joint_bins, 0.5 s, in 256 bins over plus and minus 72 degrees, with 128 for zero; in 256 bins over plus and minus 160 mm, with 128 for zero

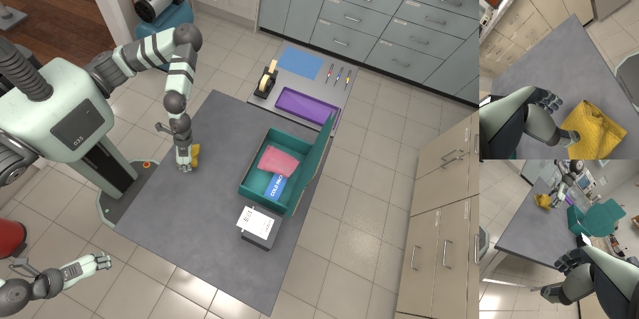R joints 155 72 32 112 52 -34 -108, 422 -300 155, 0 1 -100, 42 91 1, 40, tips 13 13 104, 17 66 105, 3 65 105, -10 66 102. L joints 118 42 64 124 56 -7 -66, 397 139 72, -18 28 -94, -50 80 33, 53, tips 12 -7 105, 18 -73 106, 3 -72 106, -10 -74 102. Torso joints 714. Base. Camera 758 -142 929, -18 41 -89, 86 50 5

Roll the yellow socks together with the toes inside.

128 128 128 128 128 128 128 127 128 128 128 128 128 128 128 128 128 128 128 128 120 115 125 118 131 129 128 138 129 124 128 128 131 128 128 130 128 128 128 128 128 128 128 128
